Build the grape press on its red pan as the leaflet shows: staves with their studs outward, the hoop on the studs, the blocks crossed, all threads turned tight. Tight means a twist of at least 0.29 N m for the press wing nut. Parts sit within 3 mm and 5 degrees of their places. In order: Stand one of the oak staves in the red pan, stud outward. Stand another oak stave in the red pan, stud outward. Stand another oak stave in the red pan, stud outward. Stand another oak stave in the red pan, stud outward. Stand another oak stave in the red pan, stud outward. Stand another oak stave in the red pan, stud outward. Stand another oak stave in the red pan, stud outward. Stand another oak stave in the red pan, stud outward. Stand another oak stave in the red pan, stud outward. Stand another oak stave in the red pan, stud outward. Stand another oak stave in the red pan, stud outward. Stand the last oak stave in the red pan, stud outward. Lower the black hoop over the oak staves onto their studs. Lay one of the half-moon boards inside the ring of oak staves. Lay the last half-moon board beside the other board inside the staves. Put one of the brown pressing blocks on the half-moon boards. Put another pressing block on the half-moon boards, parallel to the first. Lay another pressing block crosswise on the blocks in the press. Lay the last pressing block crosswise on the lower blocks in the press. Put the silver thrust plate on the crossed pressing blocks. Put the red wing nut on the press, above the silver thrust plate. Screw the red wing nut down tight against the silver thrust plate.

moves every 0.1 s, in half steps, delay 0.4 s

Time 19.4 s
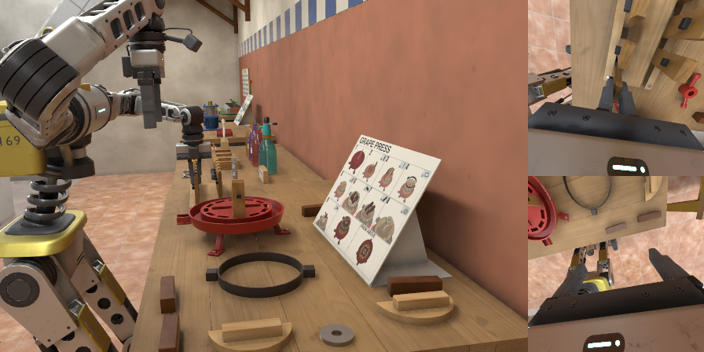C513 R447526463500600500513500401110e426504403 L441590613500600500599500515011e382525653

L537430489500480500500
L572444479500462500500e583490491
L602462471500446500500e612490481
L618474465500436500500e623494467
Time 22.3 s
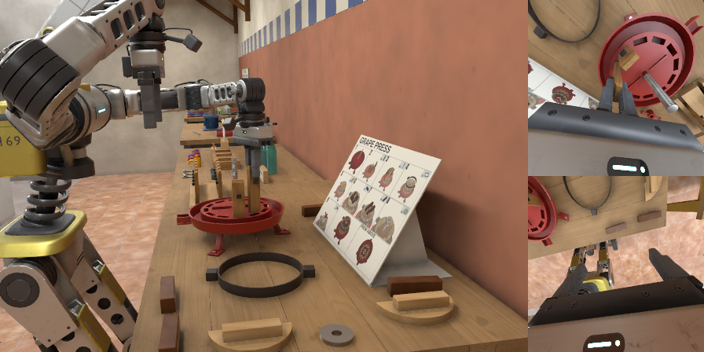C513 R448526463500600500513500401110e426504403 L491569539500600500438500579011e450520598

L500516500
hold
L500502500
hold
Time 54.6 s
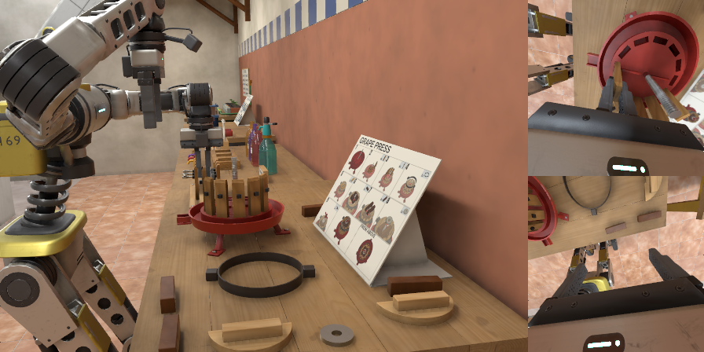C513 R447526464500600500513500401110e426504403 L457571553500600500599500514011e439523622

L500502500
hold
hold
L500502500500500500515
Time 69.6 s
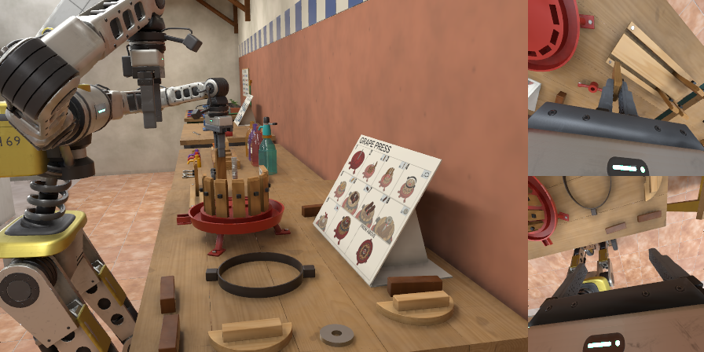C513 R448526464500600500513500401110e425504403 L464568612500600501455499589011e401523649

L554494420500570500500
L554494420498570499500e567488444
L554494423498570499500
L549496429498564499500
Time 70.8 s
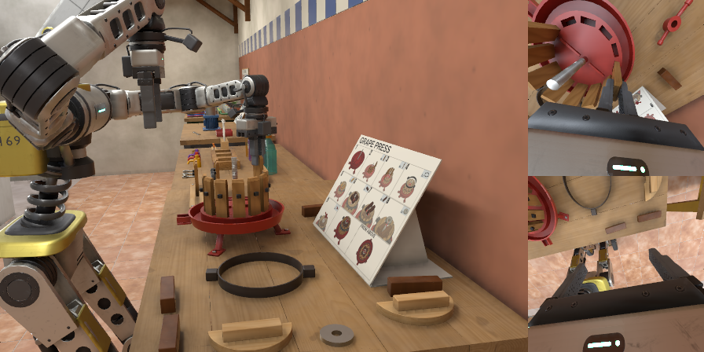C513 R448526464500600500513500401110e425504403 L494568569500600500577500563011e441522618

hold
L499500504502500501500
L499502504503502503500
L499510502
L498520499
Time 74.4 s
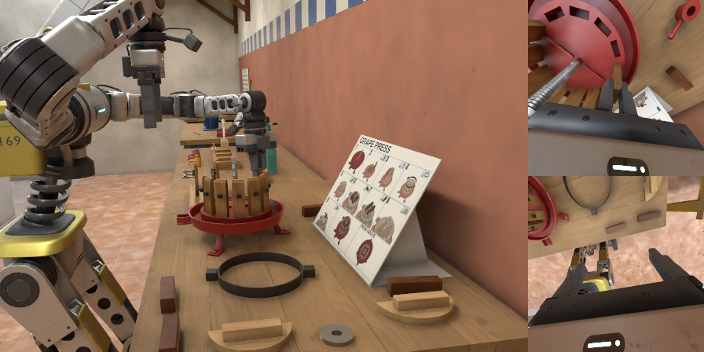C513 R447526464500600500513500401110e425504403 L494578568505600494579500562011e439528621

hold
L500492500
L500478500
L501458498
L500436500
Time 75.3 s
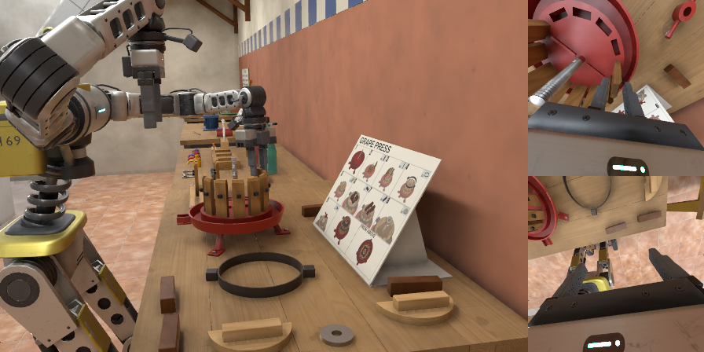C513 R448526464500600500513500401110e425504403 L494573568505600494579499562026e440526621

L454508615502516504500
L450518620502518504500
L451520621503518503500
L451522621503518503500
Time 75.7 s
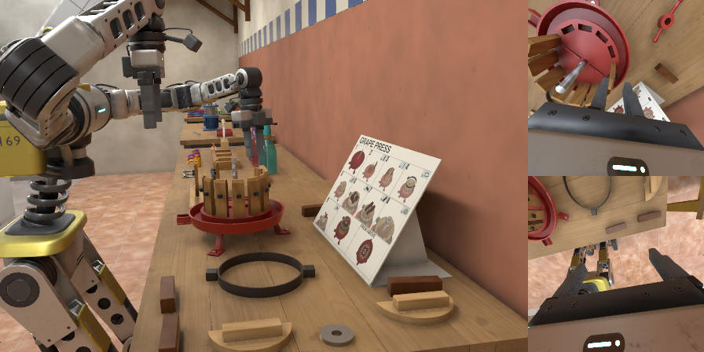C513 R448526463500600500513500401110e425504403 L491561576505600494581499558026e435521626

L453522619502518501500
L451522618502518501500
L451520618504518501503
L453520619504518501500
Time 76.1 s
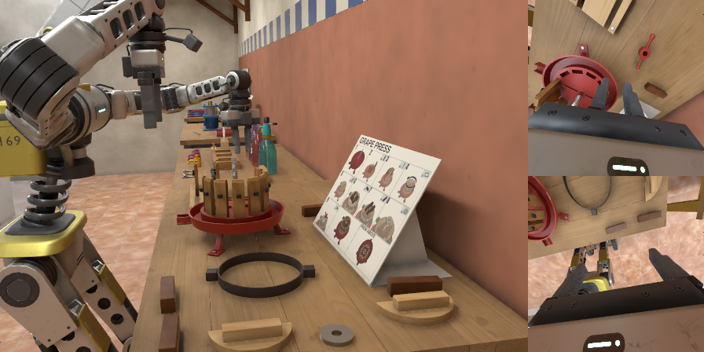C513 R448526464500600500513500401110e425504403 L480564602503600495588500547026e419523641

L453520619503518503500
L451522621503518503500
L454522615503518500500
L457522605503516500500
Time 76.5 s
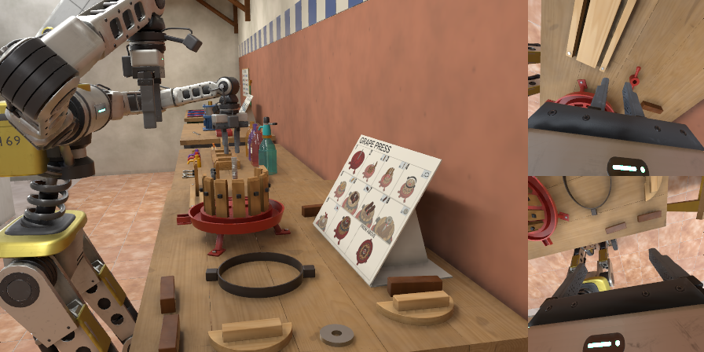C513 R447526464500600500513500401110e425504403 L470568627502600496594500535029e401524649

L464522587504512501500
L476524563504510501500
L486522538
L493518518500502500500
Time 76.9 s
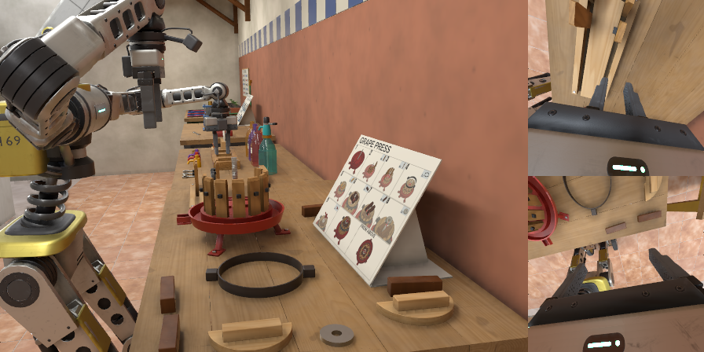C513 R447526464500600500513500401110e425504403 L459573653500600498597500522029e387524652

L497512503
hold
hold
L500500500
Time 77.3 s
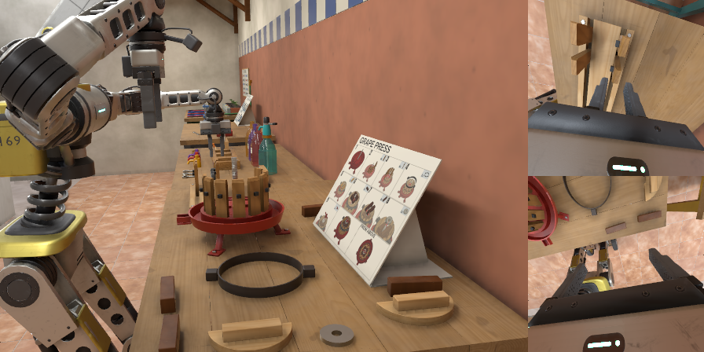C513 R447526464500600500513500401110e425504403 L454577667500600500599500515029e383524653

hold
L500508500
L500522500
L501534498
L503542500
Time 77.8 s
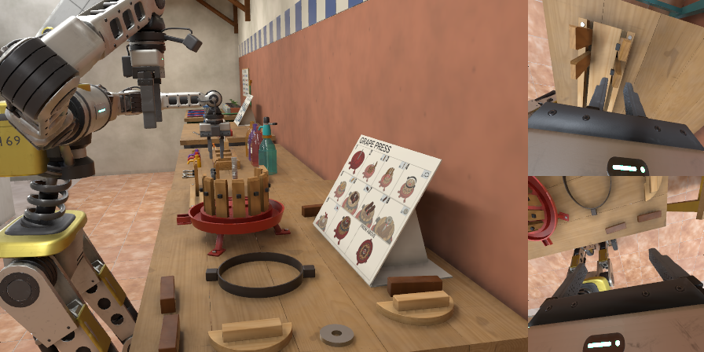C513 R447526464500600500513500401110e425504403 L453579668500600500599500515029e383525653

L503540500
L500528500
L500514500500500500471
hold
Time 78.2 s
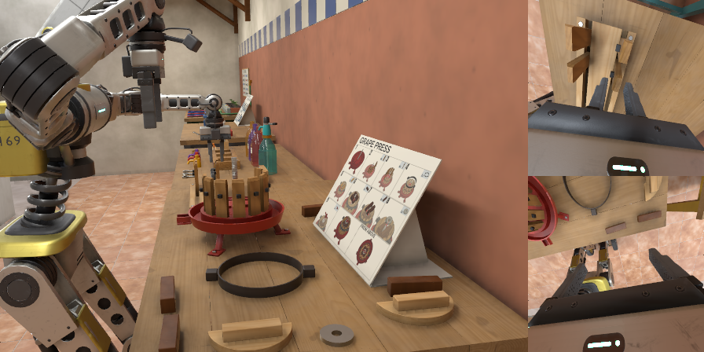C513 R447526464500600500513500401110e425504403 L453584668500600500599500515029e383525653

hold
hold
L501492498
L501480498
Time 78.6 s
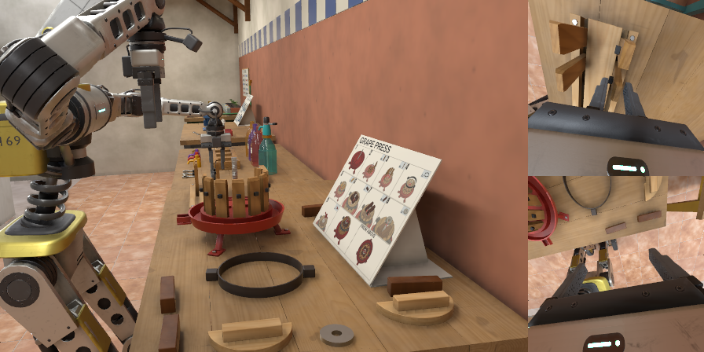C513 R447526464500600500513500401110e425504403 L454590668500600500599500515015e384526653

L500460500
L500438500
L500430484500504500500
L502438454502508501500
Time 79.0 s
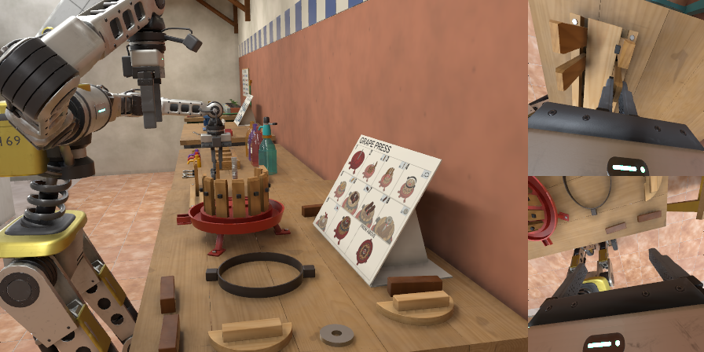C513 R448526464500600500513500401110e425504403 L454589668500600500599500515011e384526653

L503452422502512501500
L505468394500514500500
Re498500499 L503480380498516499500e508492499
L506490375497518500500e520494498
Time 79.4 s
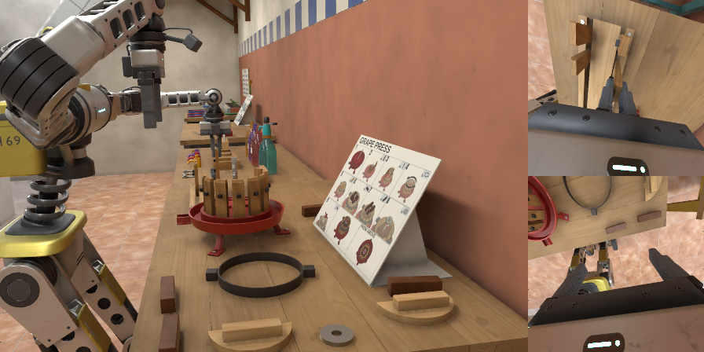C513 R448526464500600500513500401110e425504403 L454576665500600500599500513011e383525653

L506492375499518502500e533500498
L506494375499518502500e546502494
L506492375500518500500e556502492
L506492375498518499500e567502485
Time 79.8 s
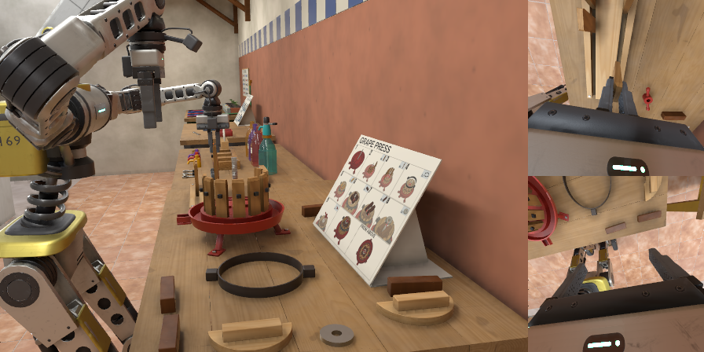C513 R447526464500600500513500401110e425504403 L455570642501600501600499502011e383523653

L506494375497518500500e578500479
L506492375499518502500
L504492376500518500500
L504492376500518500500
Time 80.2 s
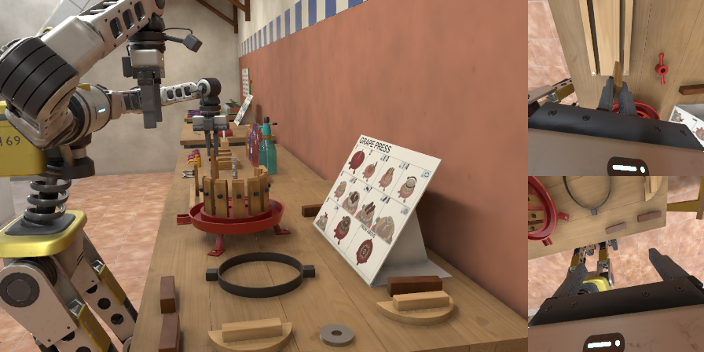C513 R447526464500600500513500401110e425504403 L456568615500600501599500488011e393523651

L503494380497518500500
L504496392497516500500
L503502412498512499500
L504510436500510500500
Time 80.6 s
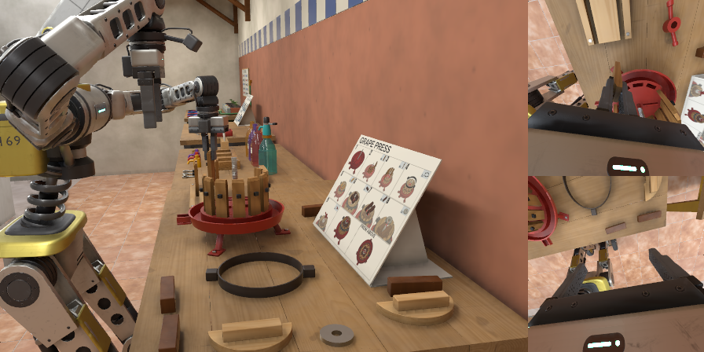C513 R448526464500600500513500401110e425503403 L457567592500600501597500477011e411523645

L501514462
L501514483
L501510496
L500506500
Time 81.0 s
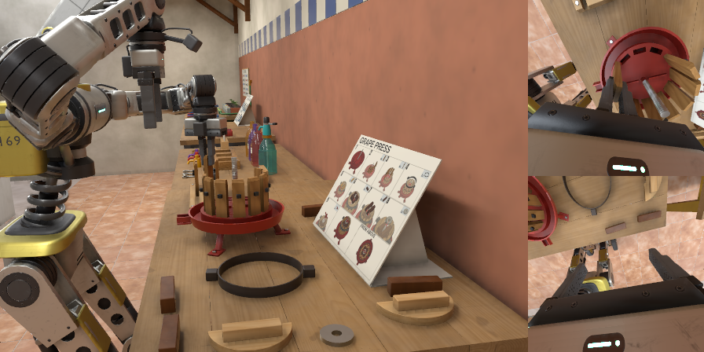C513 R448526463500600500513500401110e425504403 L458566567500600501594500465011e429524633

hold
hold
hold
L499510502500502500500
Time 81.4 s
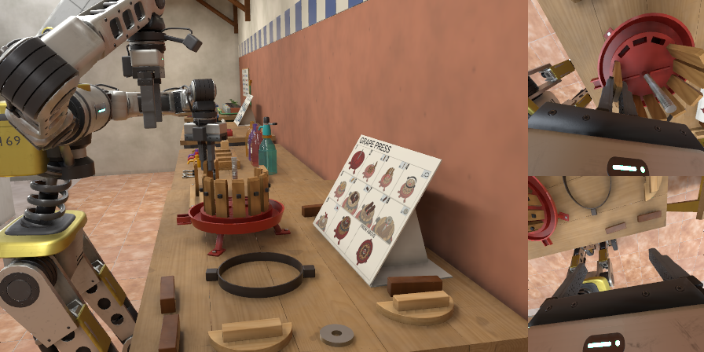C513 R447526464500600500513500401110e425504403 L458569563500600500593500463011e433525629

L499522502
L500530500
L500530500e497506503
L500526500
L500516500500500500500
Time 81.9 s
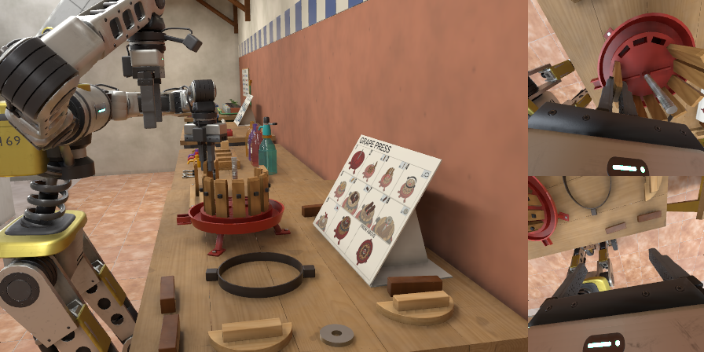C513 R447526463500600500513500401110e425504403 L458570563500600500593500463011e432526630

hold
hold
hold
L500500500500500500515
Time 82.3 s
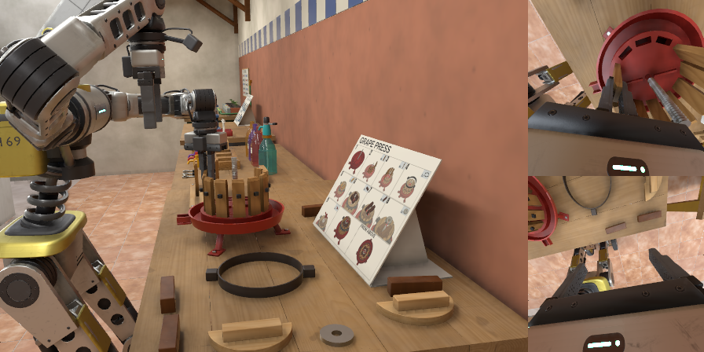C513 R448526463500600500513500401110e425504403 L458575563500600500593500463011e432528630

hold
hold
hold
L500492500
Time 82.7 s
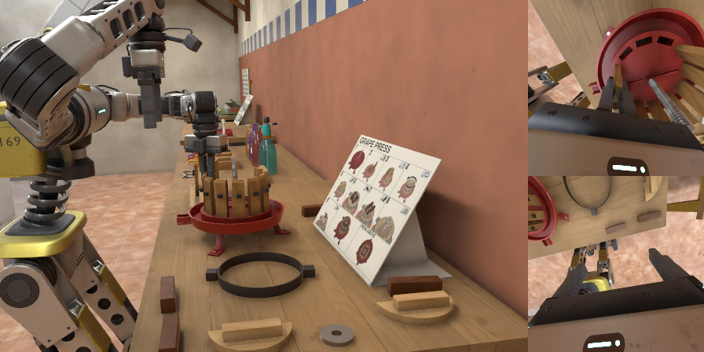C513 R448526464500600500513500401110e425504403 L458577563500600500593500463011e432528630

L500478500
L500458500
L500440500
L498440512500498500500
L493456530500496500500
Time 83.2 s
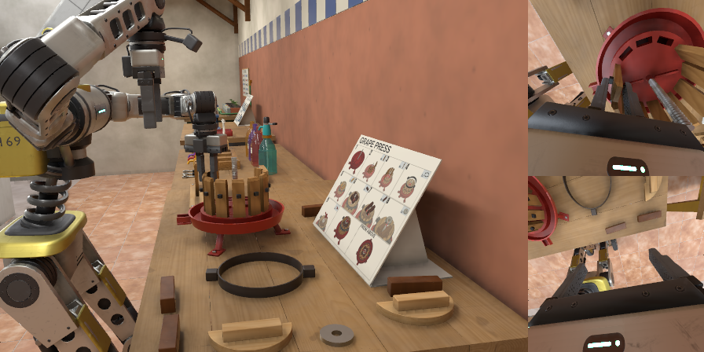C513 R448526464500600500513500401110e425504403 L458576563500600500593500463026e432528630

L486478561500492500500
L480494593500486500500
L474506616500482500500
L469512625502482501500
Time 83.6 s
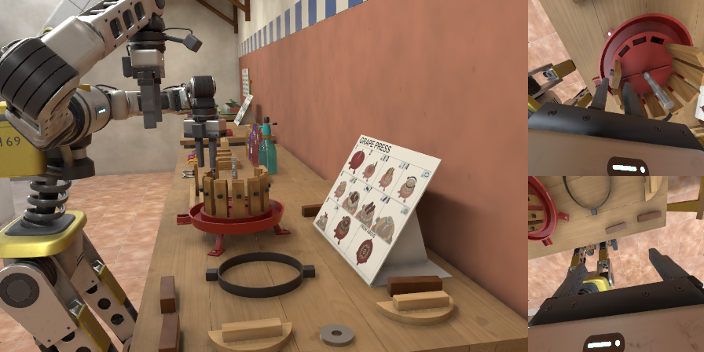C513 R448526463500600500513500401110e425504403 L458565564500600500593500463026e432523630

L469514628502482501503
L472512628500480500500
L470512626500480500500
L470514626502480501500
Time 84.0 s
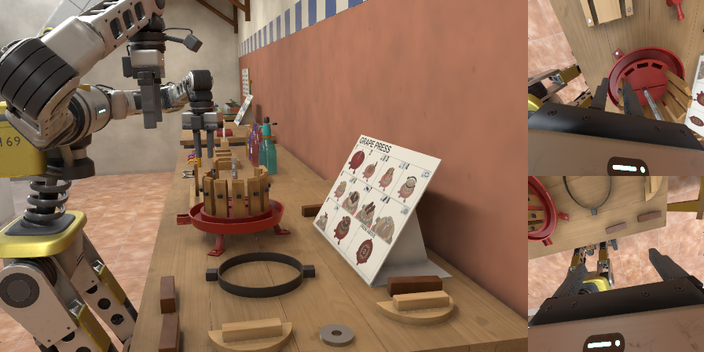C513 R448526464500600500513500401110e425504403 L454563582500600499596500472026e416523643

L472514628502482501500
L471512629502482501500
L469512628501480498500
L469514628501480498500
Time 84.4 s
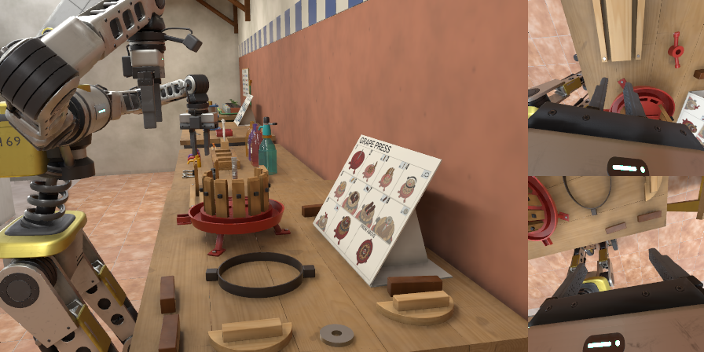C513 R447526464500600500513500401110e425504403 L447566610500600499599500486029e389523652

L471518622502482501500
L475526612502484501500
L481532588503486500500
L487536559503490500500
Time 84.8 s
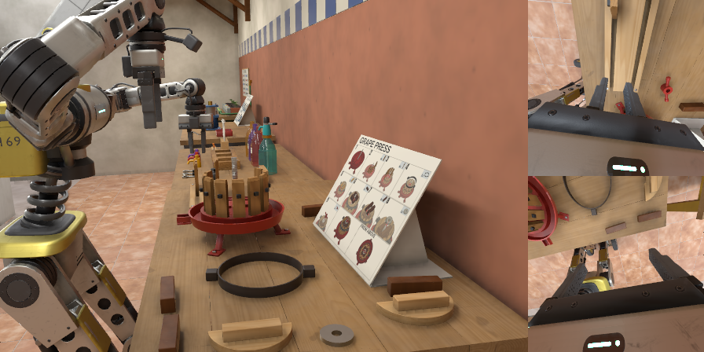C513 R447526464500600500513500401110e425504403 L440569637500600499600500500029e370522652

L492534532
L497524513
L500514503500500500500
hold
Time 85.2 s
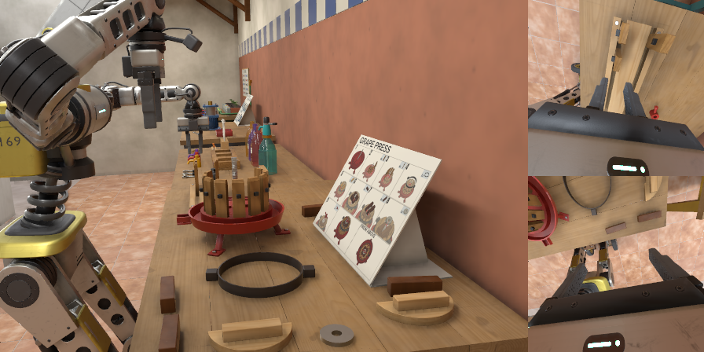C513 R447526464500600500513500401110e425504403 L435574661500600500599500513029e363520651

hold
hold
hold
L501514498
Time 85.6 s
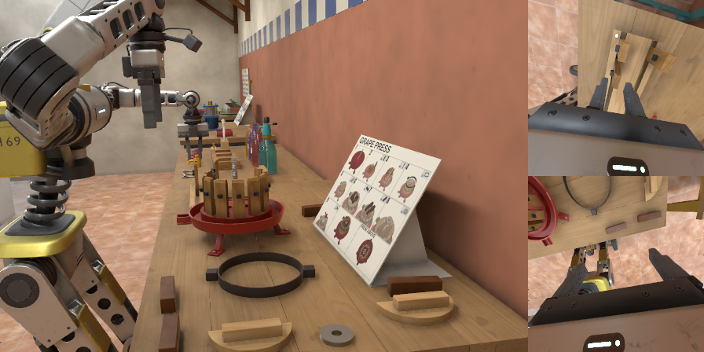C513 R447526464500600500513500401110e425504403 L433579666500600500599500514029e363520651

L500530497
L500542497
L500544497
L501534498
L500520500498500499471
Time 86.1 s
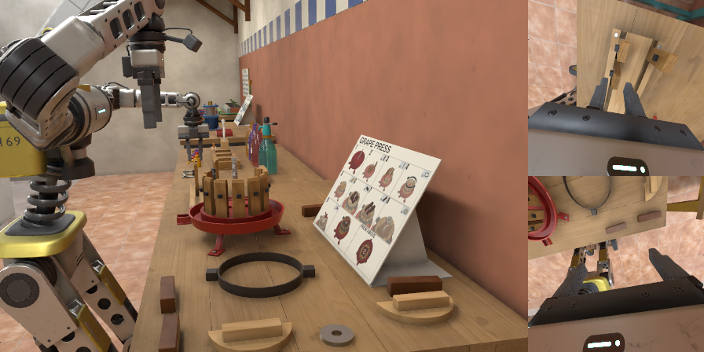C513 R447526463500600500513500401110e425504403 L434581665500600500599500514029e363520651

L500508500
hold
hold
L501498498
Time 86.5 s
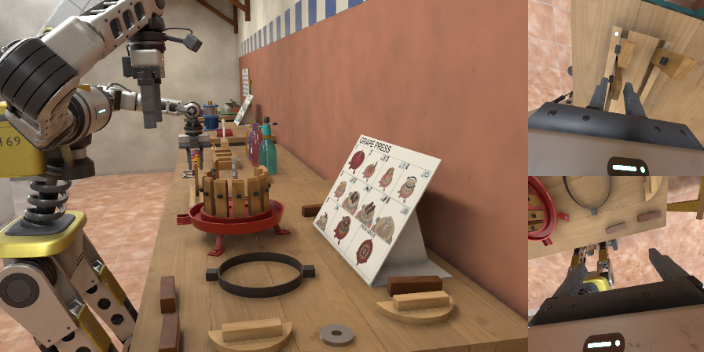C513 R448526464500600500513500401110e425504403 L434589665500600500599500514029e364520651

L500488500
L500472500e494504501
L500448500e492504501
L504430495500502500500e496502499
L516432474500518500500
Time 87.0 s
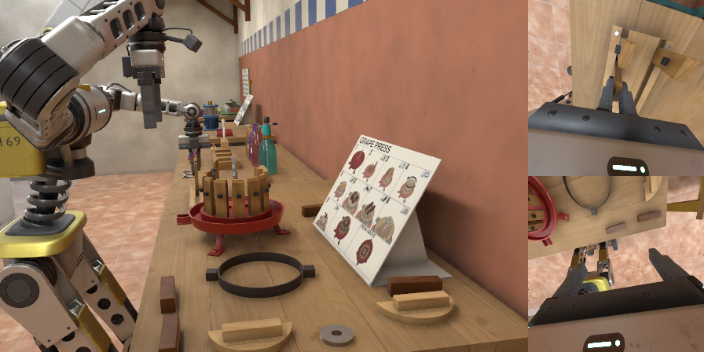C513 R448526464500600500513500401110e425504403 L434590665500600499599500514011e364520651

L529446446502536501500
L547462419502554501500
L556474401500566500500
L561484392500570500500
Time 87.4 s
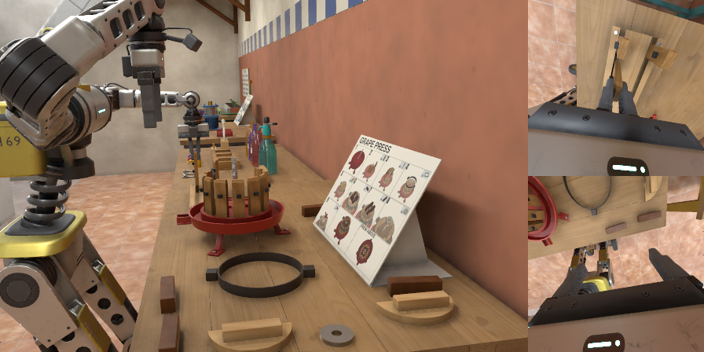C513 R447526464500600500513500401110e425504403 L434578664501600500599499512011e363521651

L561490392499570502500
L561494392497572500500e589506499
L561494392498572499500e593502492
L561492392498572499500e598502483
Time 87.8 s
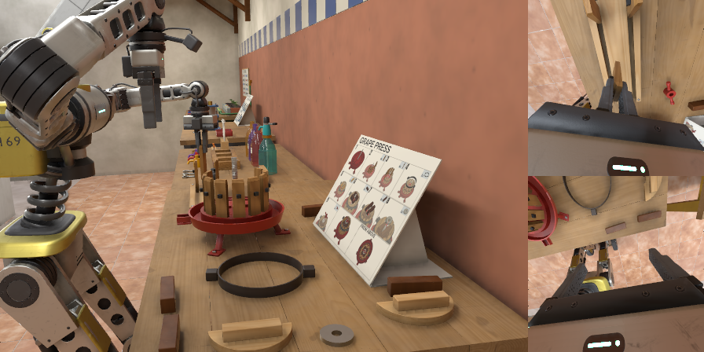C513 R447526464500600500513500401110e425504403 L445570646500600500596500470011e371522652

L561492392500572500500
L561492392500570500500
L560492394500570500500
L561492395498570499500
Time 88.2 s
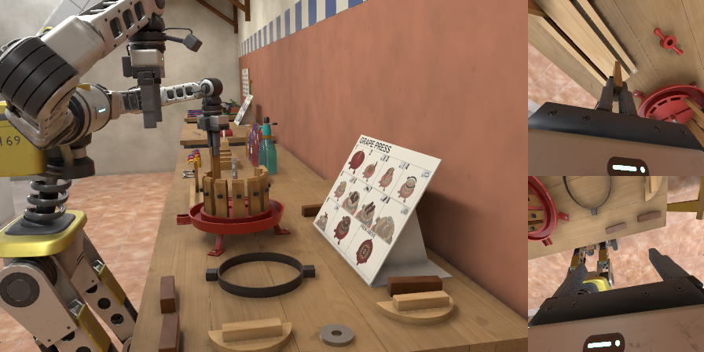C513 R447526464500600500513500401110e425503403 L458568622500600500567500425011e390523652

L561492395498570499500
L556496401498566499500
L549500413500558500500e568490440
L535506436500544500500e548494452
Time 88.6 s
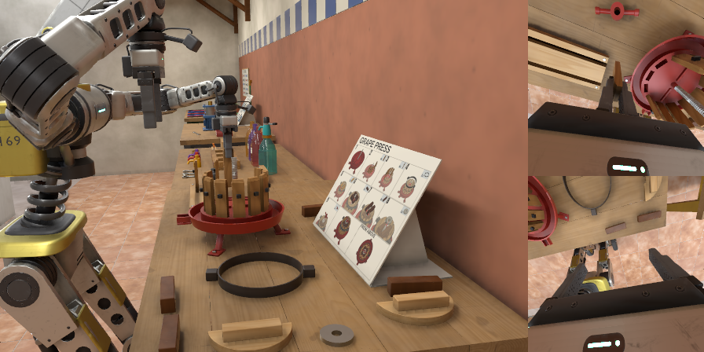C513 R448526464500600500513500401110e425503403 L471567599499600500519500402011e413524644

L523510457498530499500
L514516477498514499500
L506514492501504498500
hold
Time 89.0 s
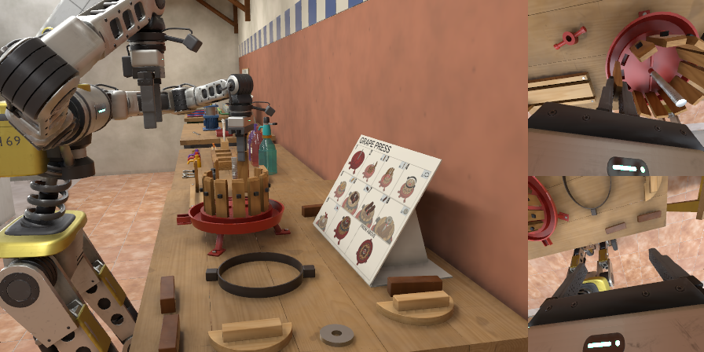C513 R448526463500600500513500401110e425504403 L483566579499600500473500404011e432524631

L498502499500500500500
hold
L499500502
L499502502
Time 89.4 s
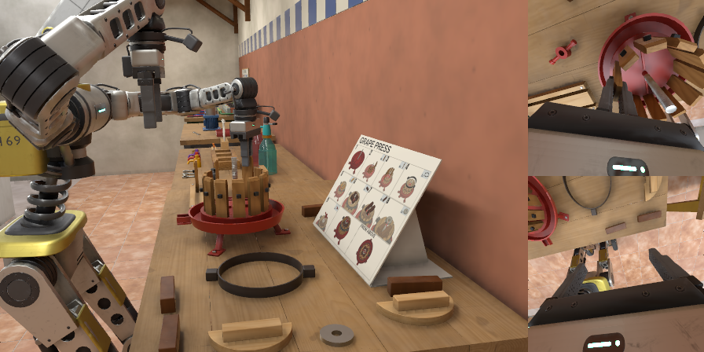C513 R448526464500600500513500401110e425503403 L486569575500600500463500407011e436525626

L499510502
L499522502
L499530502
L500532500
L500524500
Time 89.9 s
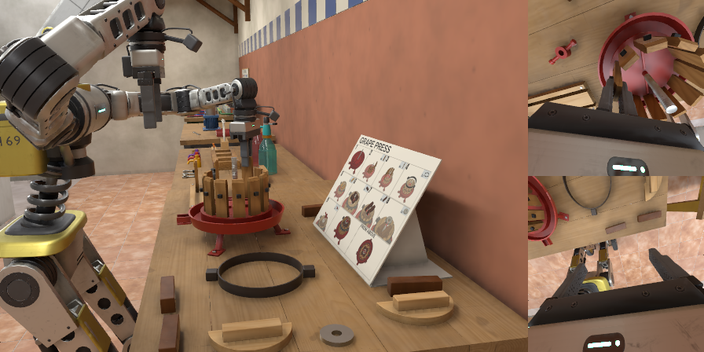C513 R447526464500600500513500401110e425504403 L485569575500600500463500407011e436525626

L500516500
hold
L500502500
hold
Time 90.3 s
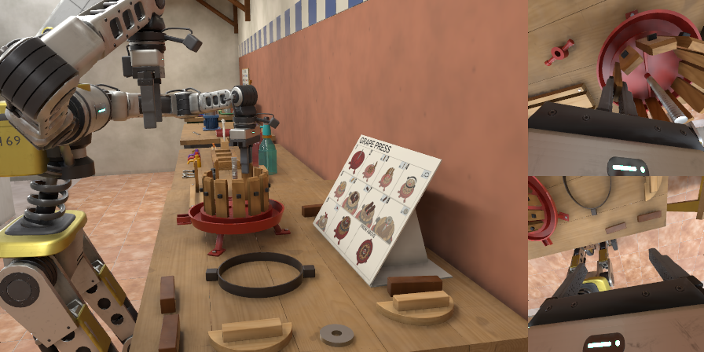C513 R448526464500600500513500401110e425504403 L485575575500600500464500407011e435527626

hold
L500502500500502500515
hold
L500502500500500500500
hold
L500492500
